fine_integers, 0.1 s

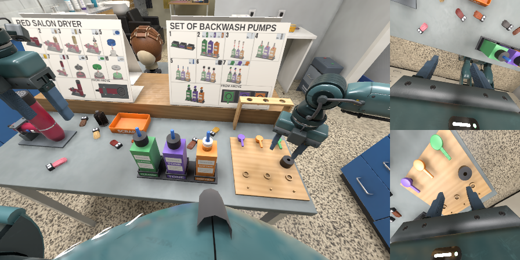R 411 -245 86, 0 0 -100, -48 -88 0, 53. L 331 351 257, 1 0 -100, 6 -100 0, 76. Base. Head 5 46. Camera 110 7 465, 69 6 -72, 9 -100 0
41149,-24533,8605,30387,-7806,-1,5282,33119,35145,25660,31372,949,94,7647,0,0,0,894,8025

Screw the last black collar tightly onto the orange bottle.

41537,-27602,6361,31280,-2086,-49,5282,33115,35140,25659,31379,949,90,7647,-17,-20,0,896,8025
